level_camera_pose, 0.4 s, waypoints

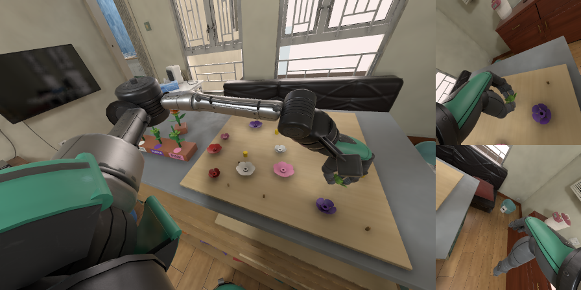R 499 83 -41, 0 100 0, 70 0 72, 96, tips 15 -12 123, 21 106 124, 4 106 125, -13 107 122, -28 104 102. L 236 318 215, 9 100 1, -99 9 -6, 13, tips 15 -32 124, 23 -60 125, 6 -60 125, -10 -41 61, -21 -40 55. Base. Head 45 30. Camera 1217, -10 62 78, 99 16 0
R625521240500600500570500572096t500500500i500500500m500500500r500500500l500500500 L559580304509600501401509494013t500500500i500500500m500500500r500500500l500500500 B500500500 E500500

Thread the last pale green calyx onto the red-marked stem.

L556578308510599502401510492000t501497499i500503499m500500499
